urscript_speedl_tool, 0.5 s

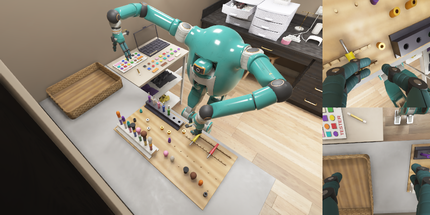R -277 642 1014, 0 100 0, 74 0 -67, 126, tips 0 -75 146, 12 74 147, -12 74 147. L 164 865 568, -15 95 26, -37 -30 88, 20, tips 0 19 145, 12 -18 146, -12 -18 147. Base. Camera 955, -2 76 64, 100 2 0

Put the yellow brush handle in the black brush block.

speedl(in_tool([0.000, 0.000, 0.000, 0.00, 0.00, 0.00]), a=5) # right
rq_move(0) # right
set_thumb([0.000, 0.000, 0.000]) # right
set_index([0.000, 0.000, 0.000]) # right
set_middle([0.000, 0.000, 0.000]) # right
speedl(in_tool([-0.013, -0.053, -0.006, 0.45, -0.20, -0.52]), a=5) # left
rq_move(214) # left
set_thumb([0.000, 0.000, 0.000]) # left
set_index([0.000, 0.000, 0.000]) # left
set_middle([0.000, 0.000, 0.000]) # left
set_base([0.000, 0.000, 0.000])
